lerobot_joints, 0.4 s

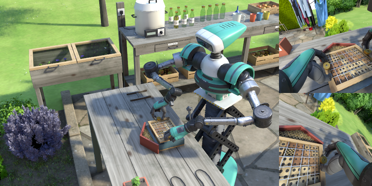R joints 78 32 -89 118 43 -113 125, 425 -90 100, 1 0 -100, 70 -71 1, 34, tips 14 22 124, 24 71 125, 7 71 126, -10 40 65, -22 39 59. L joints 66 65 -80 114 70 -30 43, 481 105 97, -7 -50 -86, -95 29 -9, 52, tips 16 -13 124, 24 -80 126, 7 -80 125, -10 -40 66, -21 -39 59. Torso joints 279. Base. Camera 1414 1174 1263, -48 -71 -52, -82 57 -4
{"right_j1.pos": 77.9, "right_j2.pos": 31.9, "right_j3.pos": -88.6, "right_j4.pos": 117.8, "right_j5.pos": 43.3, "right_j6.pos": -113.4, "right_j7.pos": 124.7, "right_grip.pos": 36, "right_thumb_x.pos": 14.3, "right_thumb_y.pos": 21.8, "right_thumb_z.pos": 124.4, "right_index_x.pos": 23.6, "right_index_y.pos": 71.1, "right_index_z.pos": 125.5, "right_middle_x.pos": 6.7, "right_middle_y.pos": 71.3, "right_middle_z.pos": 125.6, "right_ring_x.pos": -9.7, "right_ring_y.pos": 39.5, "right_ring_z.pos": 64.9, "right_little_x.pos": -21.6, "right_little_y.pos": 39.0, "right_little_z.pos": 58.9, "left_j1.pos": 66.3, "left_j2.pos": 64.6, "left_j3.pos": -79.7, "left_j4.pos": 113.9, "left_j5.pos": 70.2, "left_j6.pos": -30.1, "left_j7.pos": 43.3, "left_grip.pos": 54, "left_thumb_x.pos": 15.6, "left_thumb_y.pos": -13.5, "left_thumb_z.pos": 123.8, "left_index_x.pos": 24.0, "left_index_y.pos": -80.2, "left_index_z.pos": 125.7, "left_middle_x.pos": 6.6, "left_middle_y.pos": -80.2, "left_middle_z.pos": 125.4, "left_ring_x.pos": -9.5, "left_ring_y.pos": -40.1, "left_ring_z.pos": 65.8, "left_little_x.pos": -20.9, "left_little_y.pos": -39.4, "left_little_z.pos": 59.2, "t1.pos": 278.9, "forward.pos": 0.0, "left.pos": 0.0, "turn_left.pos": 0.0}

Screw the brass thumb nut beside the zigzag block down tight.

{"right_j1.pos": 83.8, "right_j2.pos": 38.5, "right_j3.pos": -94.6, "right_j4.pos": 124.1, "right_j5.pos": 41.8, "right_j6.pos": -100.4, "right_j7.pos": 112.1, "right_grip.pos": 35, "right_thumb_x.pos": 15.3, "right_thumb_y.pos": 22.8, "right_thumb_z.pos": 124.4, "right_index_x.pos": 24.4, "right_index_y.pos": 71.5, "right_index_z.pos": 125.5, "right_middle_x.pos": 6.7, "right_middle_y.pos": 71.4, "right_middle_z.pos": 125.6, "right_ring_x.pos": -9.7, "right_ring_y.pos": 40.3, "right_ring_z.pos": 65.6, "right_little_x.pos": -21.4, "right_little_y.pos": 39.1, "right_little_z.pos": 58.8, "left_j1.pos": 65.6, "left_j2.pos": 64.6, "left_j3.pos": -80.0, "left_j4.pos": 113.7, "left_j5.pos": 68.7, "left_j6.pos": -29.3, "left_j7.pos": 43.7, "left_grip.pos": 56, "left_thumb_x.pos": 7.6, "left_thumb_y.pos": -11.5, "left_thumb_z.pos": 123.4, "left_index_x.pos": 24.0, "left_index_y.pos": -80.4, "left_index_z.pos": 125.7, "left_middle_x.pos": 6.5, "left_middle_y.pos": -80.3, "left_middle_z.pos": 125.3, "left_ring_x.pos": -9.6, "left_ring_y.pos": -40.0, "left_ring_z.pos": 65.7, "left_little_x.pos": -21.4, "left_little_y.pos": -39.4, "left_little_z.pos": 58.6, "t1.pos": 278.3, "forward.pos": 0.0, "left.pos": 0.1, "turn_left.pos": 0.0}
